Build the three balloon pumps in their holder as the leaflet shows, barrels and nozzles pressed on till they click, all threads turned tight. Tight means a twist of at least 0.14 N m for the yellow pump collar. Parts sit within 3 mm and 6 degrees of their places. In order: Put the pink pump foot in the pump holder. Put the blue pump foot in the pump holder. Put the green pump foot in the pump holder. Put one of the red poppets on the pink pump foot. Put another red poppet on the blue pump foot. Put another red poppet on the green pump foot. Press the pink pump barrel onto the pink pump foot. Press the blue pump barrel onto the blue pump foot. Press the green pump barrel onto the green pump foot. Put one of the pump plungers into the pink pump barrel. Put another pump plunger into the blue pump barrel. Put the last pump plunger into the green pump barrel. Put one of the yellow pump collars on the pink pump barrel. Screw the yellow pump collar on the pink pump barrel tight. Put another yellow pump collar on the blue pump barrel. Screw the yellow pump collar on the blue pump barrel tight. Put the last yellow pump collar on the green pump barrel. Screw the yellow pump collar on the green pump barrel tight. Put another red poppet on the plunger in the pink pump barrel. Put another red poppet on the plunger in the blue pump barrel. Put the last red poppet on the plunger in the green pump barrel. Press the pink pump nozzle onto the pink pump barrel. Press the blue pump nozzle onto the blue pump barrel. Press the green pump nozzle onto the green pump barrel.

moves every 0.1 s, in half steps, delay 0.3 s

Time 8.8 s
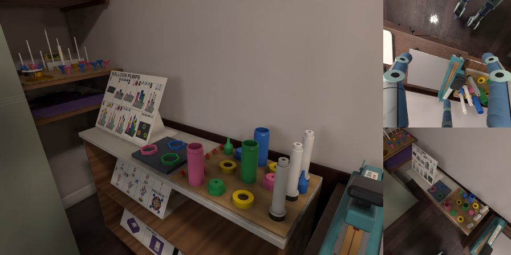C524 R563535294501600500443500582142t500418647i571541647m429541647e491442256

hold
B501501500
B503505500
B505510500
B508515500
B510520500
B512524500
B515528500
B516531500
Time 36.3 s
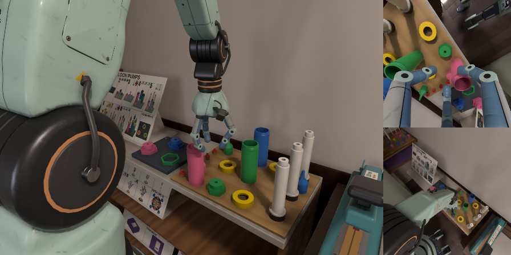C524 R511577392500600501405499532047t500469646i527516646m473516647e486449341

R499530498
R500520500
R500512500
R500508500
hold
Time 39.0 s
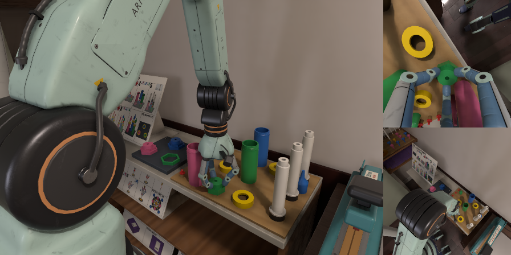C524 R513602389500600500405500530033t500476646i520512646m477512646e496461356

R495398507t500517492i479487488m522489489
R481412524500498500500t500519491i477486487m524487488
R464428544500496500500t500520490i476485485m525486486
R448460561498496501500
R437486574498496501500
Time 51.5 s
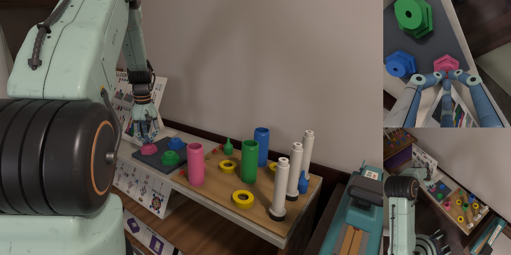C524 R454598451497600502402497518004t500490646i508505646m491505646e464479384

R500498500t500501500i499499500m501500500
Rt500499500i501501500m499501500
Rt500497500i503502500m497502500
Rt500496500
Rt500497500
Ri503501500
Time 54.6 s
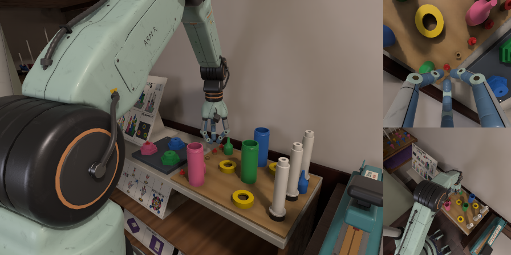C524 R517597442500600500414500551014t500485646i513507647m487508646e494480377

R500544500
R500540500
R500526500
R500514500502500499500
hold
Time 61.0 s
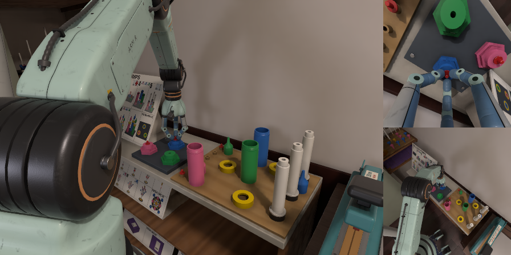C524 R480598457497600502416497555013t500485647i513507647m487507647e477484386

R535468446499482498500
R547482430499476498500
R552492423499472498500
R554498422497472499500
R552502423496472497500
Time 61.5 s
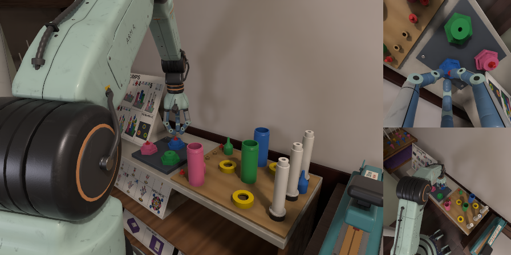C524 R484590451498600502412497548015t500485647i514508647m487508647e478476380

R547510430498476496500
R537518442499480498500
R524524465499488498500
R512524485499494498500
R503520496
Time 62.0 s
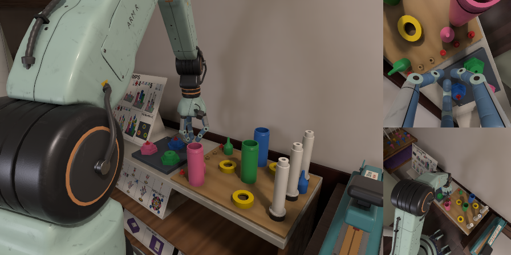C524 R499590430499600501403499524015t500485647i514508647m487508647e485467369

R500516500
R500510500
R500506500
hold
R500502500
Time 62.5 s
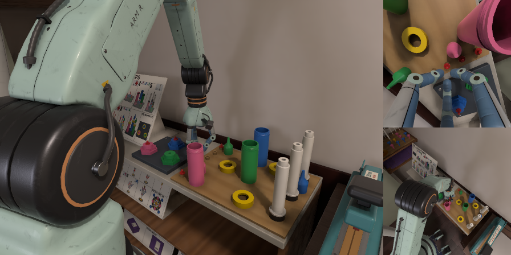C524 R502596425500600501402500518015t500485647i514508647m487508647e488468369

hold
hold
hold
R500522500
R500544500
R500542500
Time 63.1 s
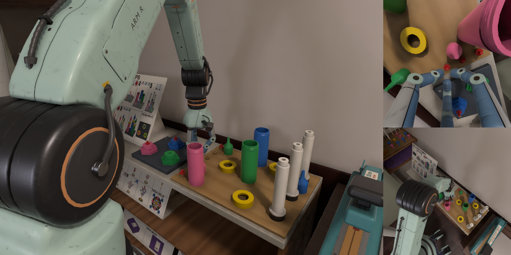C524 R502597425500600500402500518015t500485647i514508647m487508647e488468370

R500526500
R499514498
R500506500
hold
R500500500
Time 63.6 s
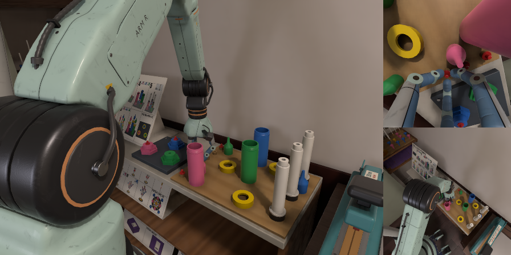C524 R502605425500600500402500518015t500485647i514508647m487508647e489473374

Rt500505500i495497500m505497500
hold
Rt500505500i495497500m505497500
Rt500505500i494497500m505497500
Rt500501499i494497499m501499499
Rt500503498i495497497m505497497
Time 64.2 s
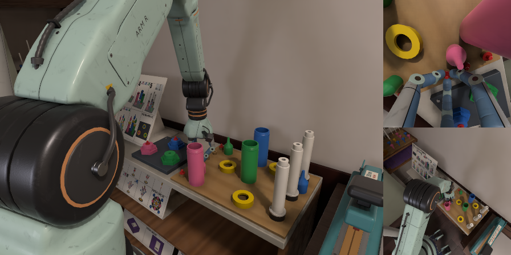C524 R502605425500600500402500518008t500488647i511506647m490506647e489473374

Rt500504498i495497496m506497496
hold
Rt500504498
hold
hold
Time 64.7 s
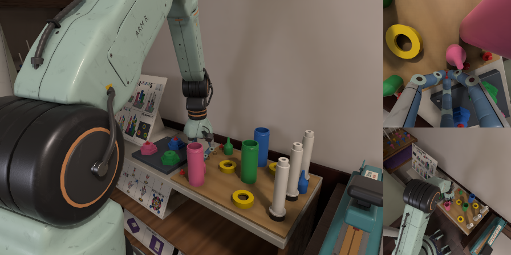C524 R502605425500600500402500518004t500489647i508505647m491505647e489473374

R500488500
R498472501
R486456503
R469448505498502501500
R441448513
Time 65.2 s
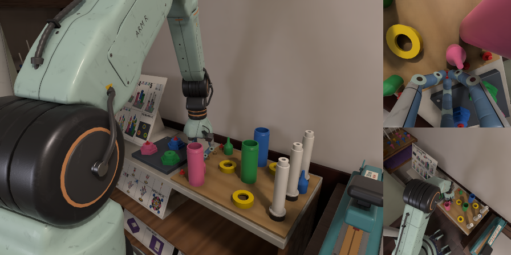C524 R502604425500600500402500518004t500490647i509505647m491505647e489473373

R419456518500502500500
R413468519500504500500
R421484517
R442502514
R464516510499502503500
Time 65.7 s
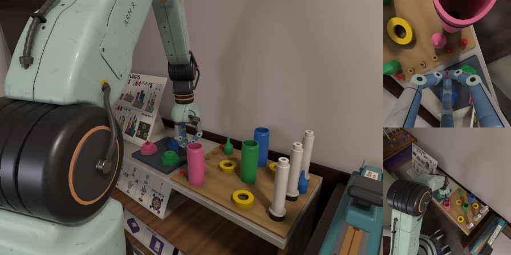C524 R490591428500600500402500519004t500490647i509505647m491505647e481465369

R484520504
R496516500
R500510500
R500506500
R500504500
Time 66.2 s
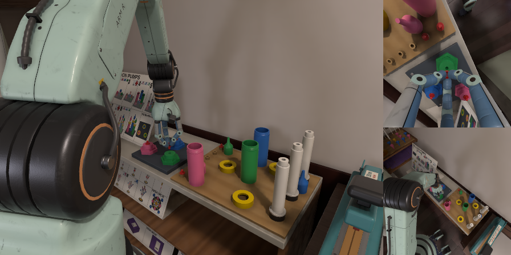C524 R476593431500600500402500521004t500490647i509505647m491505647e475466372

hold
hold
hold
Rm505496497
hold
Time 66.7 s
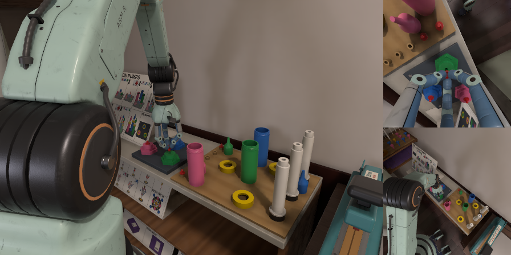C524 R476594431499600500402499521004t500490647i509505647m491505647e475467372

hold
R502504499501500502500
R504508500502500504500
R502508499
R500508500
R498508501
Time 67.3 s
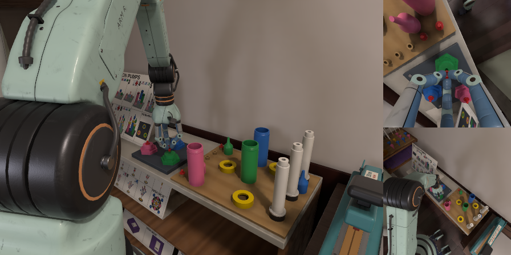C524 R476595431498600501402498521004t500490647i509505647m491505647e476467372

R500508500
hold
hold
hold
hold
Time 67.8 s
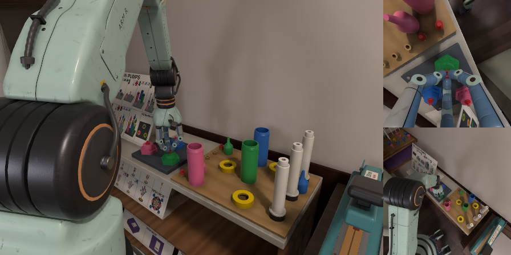C524 R476597431498600501402498521004t500490647i509505647m491505647e476468373

R500504500
R500508500
R500508500
R500506500
R500504500
hold
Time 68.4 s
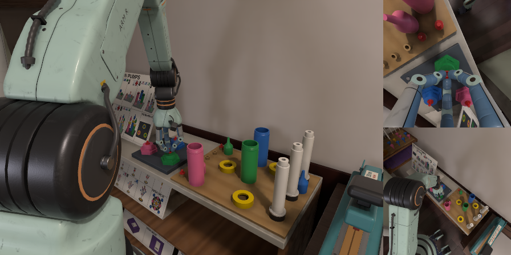C524 R476597431498600501402498521004t500490647i509505647m491505647e476468374

hold
Rt500502499i496498498m504497498
R500498500t500501499i499499499m501499499
Rt500499500i501501500m499501500
Rt500497500i503502500m497502500
Rt500495500i504503500m496503500
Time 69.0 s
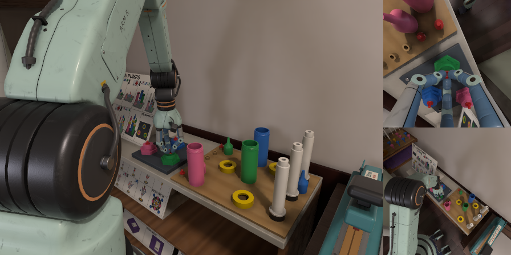C524 R476598431498600501402498521004t500490647i509505647m491505647e476469374

Ri504502500
Rt500498500
R500496500
R501476497
R505454493
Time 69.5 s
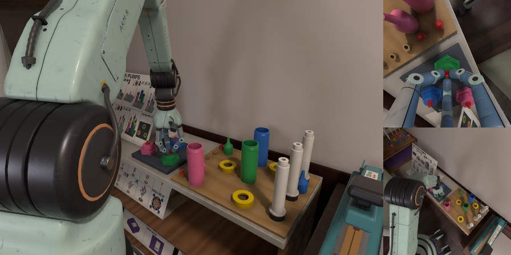C524 R476598431498600501402498521014t500484647i513508647m487508647e476469374

R516432478
R527420461t500495500i505503499m495503499
R538424448t500483500i515509499m485508499
R546434437499500498500t500479500i518510500m482510500
R550444431
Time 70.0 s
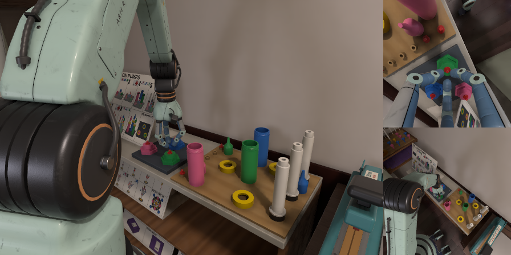C524 R478589428498600501402498521015t500484647i514508647m487508647e476463368

R552450430t500493500
R552458430498500496500
R548470437
R534492453
R518512475
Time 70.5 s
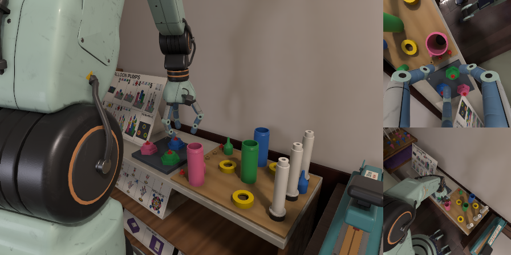C524 R491571411499600502402498521056t500463647i531518647m469518647e479449347

R509518491
R504518498
R500512500
R500506500
R500504500
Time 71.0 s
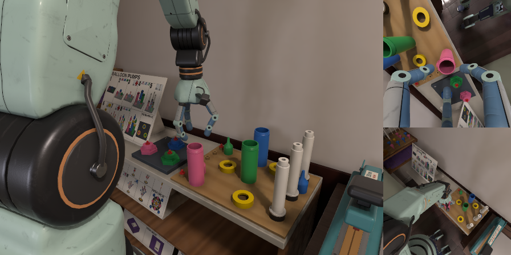C524 R499570401500600501402500521058t500463647i532518647m468518647e480447341

hold
hold
hold
hold
R500522500
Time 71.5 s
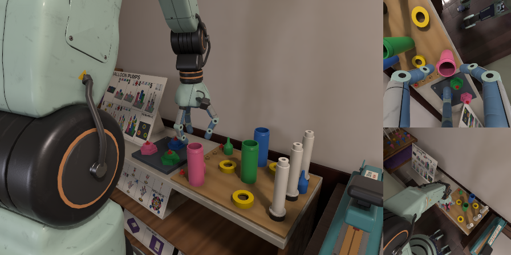C524 R499571400500600501402500521058t500463647i532518647m468518647e480447341

R500546500498500501500
R500554500
R500550500
R499534498
R499518498
hold
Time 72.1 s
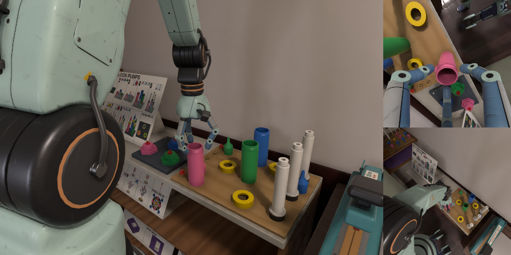C524 R499582401500600500402500521058t500463647i532518647m468518647e483451349

R501502502t500505500i495497500m505497500
hold
R500502500t500506500i495497500m505497500
Rt500505500i495497500m505497500
Rt500504499i494497498m506497498
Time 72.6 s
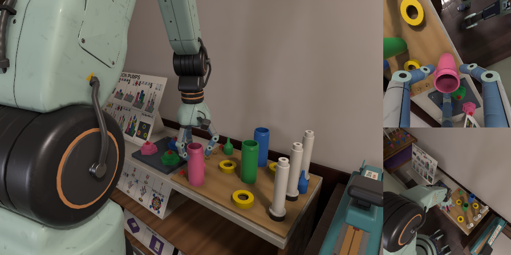C524 R499584401500600500402500521051t500467647i529516647m471516647e484452350

Rt500513495i483490492m518490492
Rt500522490i473485485m528484485
R500496500t500521491i474486486m526485486
R498480501t500520492i475486487m525486487
R496460505i475485487
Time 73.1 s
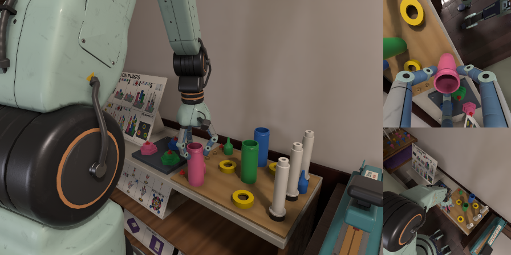C524 R499585400500600500402500521043t500470646i525514646m475514646e484452350

R480446522
R463438542
R447450562500498500500
R436466572
R433478578500498500500
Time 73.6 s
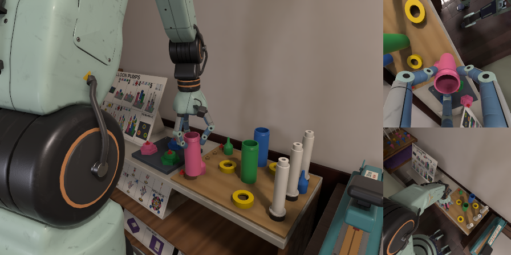C524 R494573405500600500402500521042t500471646i525515646m475514646e480449346

R433486575
R433490578501498502500
R433490578
R431492579501498502500
R430494577
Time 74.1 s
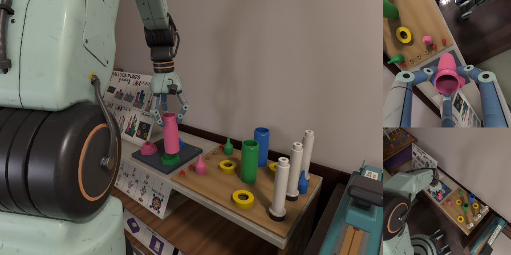C524 R478567424501600500402501520042t500471646i525515646m475514646e474452353

R432498574
R440504567503498501500
R456512550
R474516532
R488516515
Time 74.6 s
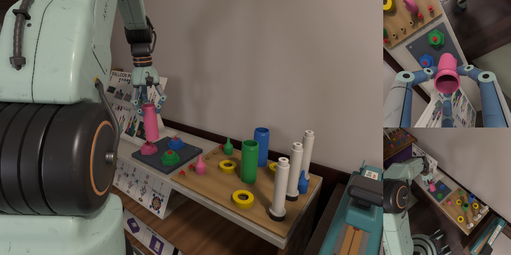C524 R457566446500600500402500518042t500471646i525515646m475514646e465463370

R496516505500500500500
R500510500
R500506500
R502504499i476484487
hold
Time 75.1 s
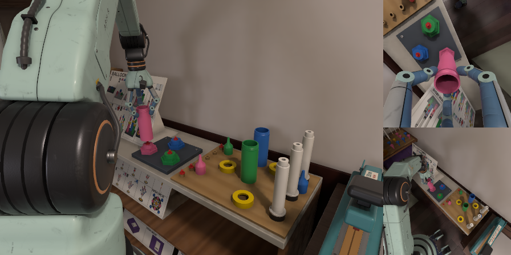C524 R454570451500600500402500518042t500471646i525515646m475514646e463467374

R500500500
hold
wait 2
R500510500
R500518500
R500520500
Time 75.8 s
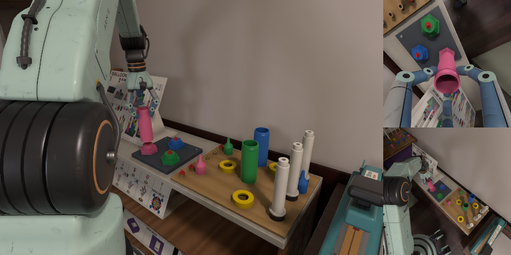C524 R454570451500600500402500518042t500471646i525514646m475515646e463467374

R500516500
R500512500
R500508500
R500508500
R500510500
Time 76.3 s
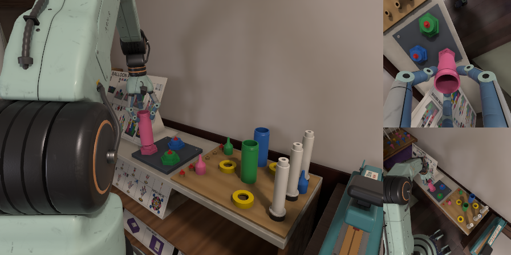C524 R454575451500600500402500518042t500471646i525514646m475515646e463469376

hold
Ri475485487m524485487
hold
hold
R500510500
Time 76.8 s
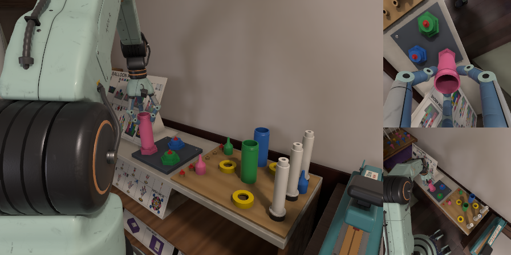C524 R454576451500600500402500518042t500471646i525514646m475514646e463469377

R500516500
R500518500
R500520500
R500522500t500521491i474485486m524484487
R500522500
Ri473485486m527485486
R499516498t500522490i472484485m528485485
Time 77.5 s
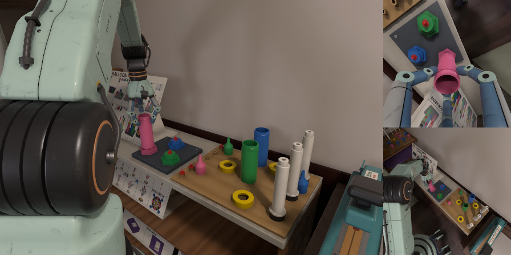C524 R454578451500600501402500518042t500471646i525514646m476514645e463470377

Rt500523490i472483484m529484484
Ri471483484
Rt500525489i470482482m531483482
Ri469482482
R500514500t500519492i476486488m524486488
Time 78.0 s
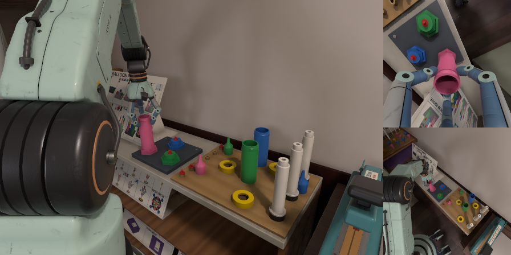C524 R454579451500600501402500518042t500471645i525514645m475514645e463470377

R500508500t500507498i491495497m509495497
R500504500t500499500i501500500m499500500
R500502500t500497500i502501500m498501500
Rt500495500i504502500m496502500
hold
Rt500498500
R500496500t500499500i502501500m497502500
R500474500t500499501i502501501m498502501
R504448498t500498501i502501501m498501501
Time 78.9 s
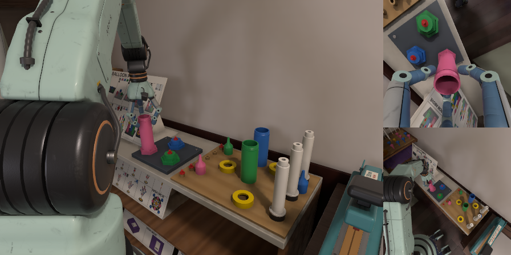C524 R454579451500600500402500518052t500465646i529517646m471516646e463470377

R521434493
R544430486500502500500m499500500
R572444478
R592464472500502500500
R601480472500504500500
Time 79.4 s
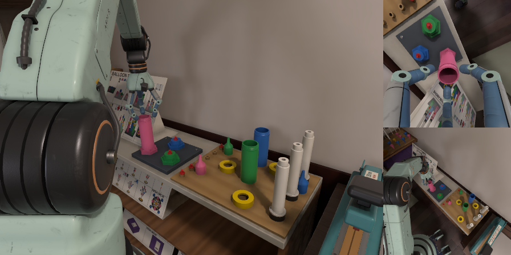C524 R457567450500600501402500518057t500464647i532518647m468518647e465464371

R606488469
R606494469497502499500
R604498470499504498500
R604500470
R605500468500504500500
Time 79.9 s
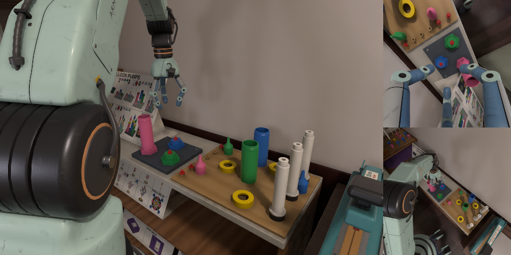C524 R480560443500600501402499521057t500464647i532518647m468518647e475459364

R603500469
R606500469499502498500
R606502469499504498500
R606504469
R606506469499504498500
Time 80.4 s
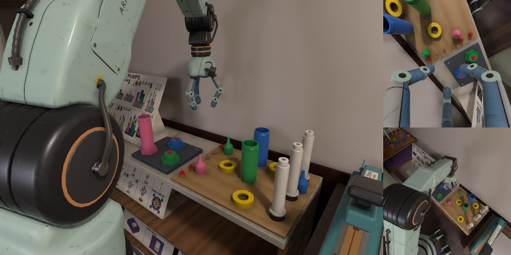C524 R512559434499600501403499524057t500464647i532518647m468518647e488459359

R603510469
R598520471499502498500
R590528473
R561534482502502499500
R533536490
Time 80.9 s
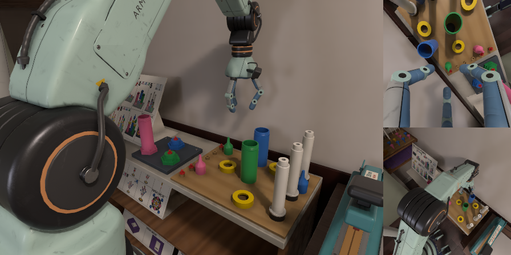C524 R542561425500600500404500527057t500464647i532518647m468518647e500465358

R512528496499502498500
R502520499
R498514501
R500508500
R500504500
